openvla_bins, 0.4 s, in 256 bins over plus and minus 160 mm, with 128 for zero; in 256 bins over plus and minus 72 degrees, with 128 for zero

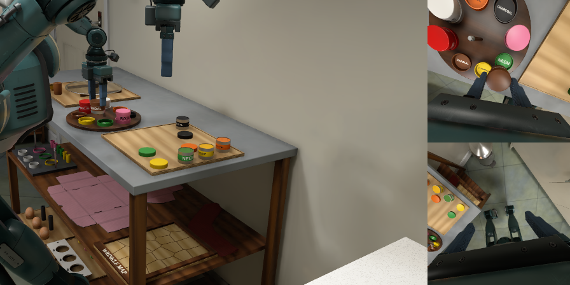R -96 -160 986, -6 94 35, 8 35 -93, 110. L -384 -139 1598, -6 94 35, 72 28 -64, 50. Base. Camera 1368, 6 -94 -35

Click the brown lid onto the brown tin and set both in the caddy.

128 128 128 128 128 128 255 78 106 164 129 110 122 90 128 128 128
